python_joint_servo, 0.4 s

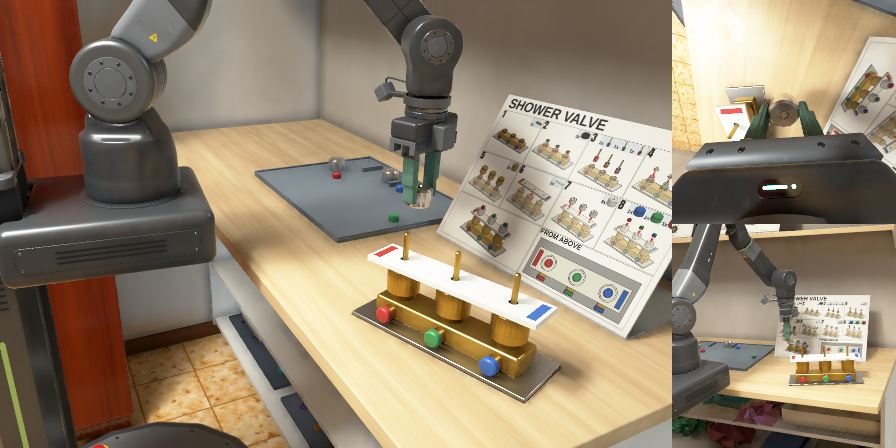R joints 16 41 96 0 43 48, 481 -185 956, 0 0 -100, 89 45 0, 41. Torso joints 539. Base. Camera 53 -951 1258, 33 86 -38, 94 -34 2
arm.servo_j([0.272, 0.716, 1.672, 0.003, 0.754, 0.833])
arm.gripper.move(0.041)
torso.move(0.539)
base.move(0.000, 0.000, 0.000)

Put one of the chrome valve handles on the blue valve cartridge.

arm.servo_j([0.463, 0.742, 1.497, 0.002, 0.905, 0.652])
arm.gripper.move(0.033)
